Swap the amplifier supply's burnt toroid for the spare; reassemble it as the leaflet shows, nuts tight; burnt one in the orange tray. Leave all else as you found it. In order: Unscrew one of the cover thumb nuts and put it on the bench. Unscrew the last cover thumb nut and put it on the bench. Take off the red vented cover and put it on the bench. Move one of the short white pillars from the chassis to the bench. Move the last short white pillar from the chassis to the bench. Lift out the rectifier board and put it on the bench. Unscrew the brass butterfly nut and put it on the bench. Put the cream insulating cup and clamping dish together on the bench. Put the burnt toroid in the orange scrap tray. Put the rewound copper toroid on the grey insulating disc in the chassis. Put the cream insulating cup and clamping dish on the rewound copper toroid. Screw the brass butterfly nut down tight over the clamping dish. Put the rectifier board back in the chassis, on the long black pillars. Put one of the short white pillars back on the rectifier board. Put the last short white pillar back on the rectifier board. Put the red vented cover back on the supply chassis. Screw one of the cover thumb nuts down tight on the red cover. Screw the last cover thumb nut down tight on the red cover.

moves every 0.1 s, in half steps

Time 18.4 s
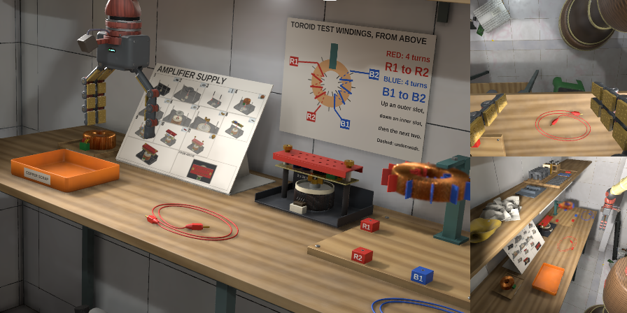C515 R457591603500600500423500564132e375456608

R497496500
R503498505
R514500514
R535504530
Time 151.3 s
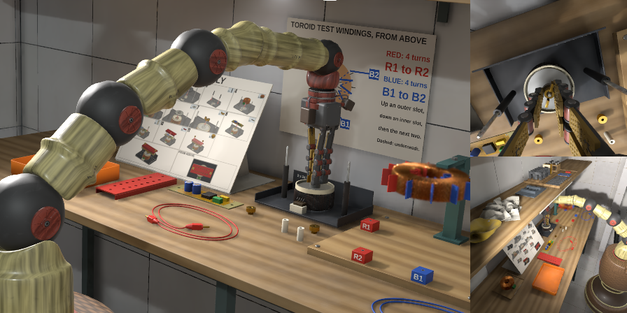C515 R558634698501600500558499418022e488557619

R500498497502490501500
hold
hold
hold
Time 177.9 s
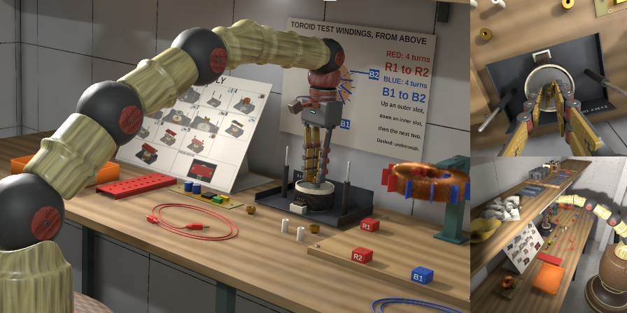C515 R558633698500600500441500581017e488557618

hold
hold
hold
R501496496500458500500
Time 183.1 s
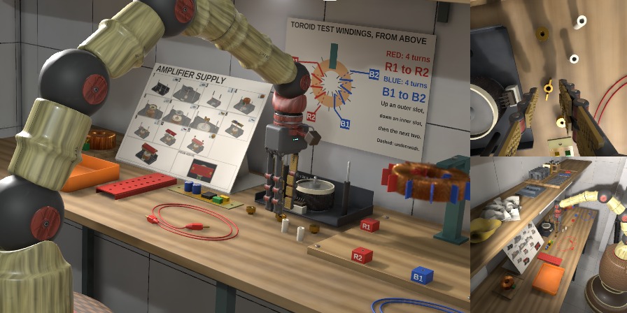C515 R538641674500600500426500433036e473533601

R501416498
R500442500500506500540
R503460503500526500540
R510464510500550500540
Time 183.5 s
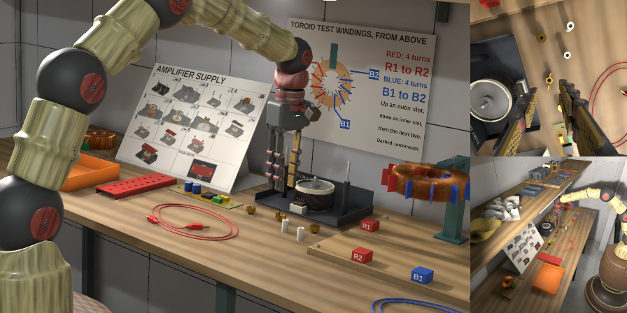C515 R538629674500600500419500442036e470530598

R527470530500578500540
R544480551500598500540
R559494568500610500540
R563498571500612500540
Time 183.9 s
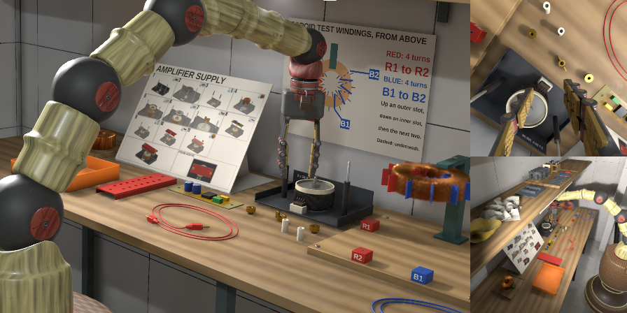C515 R548626685500600499400500507057e477537606

R561500567501606498540
R552498560501594498540
R537498543501568498536
R523498526501544498500
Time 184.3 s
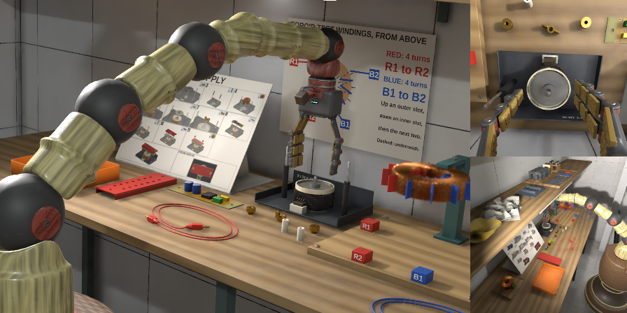C515 R557627697500600499421500561092e487554617

R510498510501520498500
R502498501501506498500
R500496497
hold
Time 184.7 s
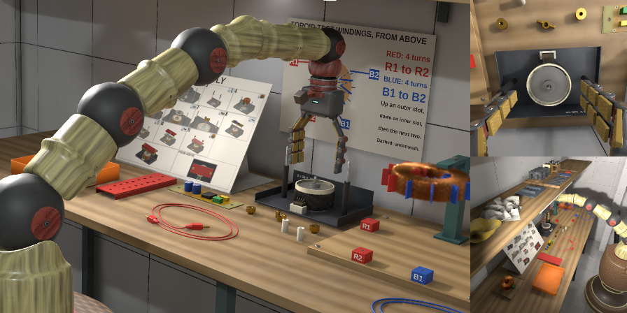C515 R558627698500600499425500566106e488557618

R500500497
R500512497
R500526497502500501500
R500540497
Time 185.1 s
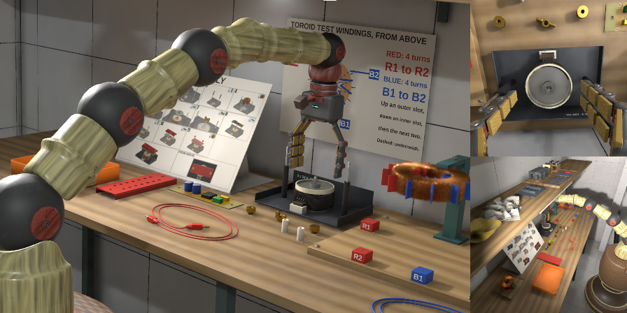C515 R558630698500600500425500566106e488557618

R500548497501500498479
R498540496501500498500
R498522496
R500506497
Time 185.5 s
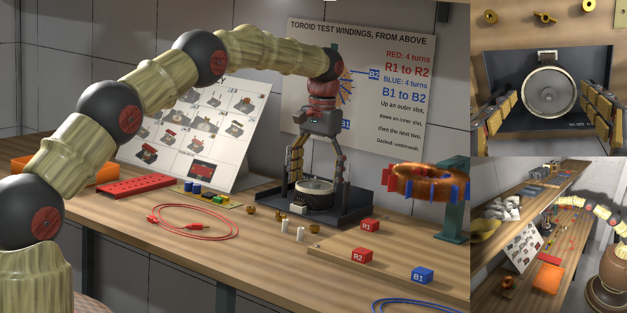C515 R558638698500600500425500566104e488558618

hold
hold
hold
R498498496
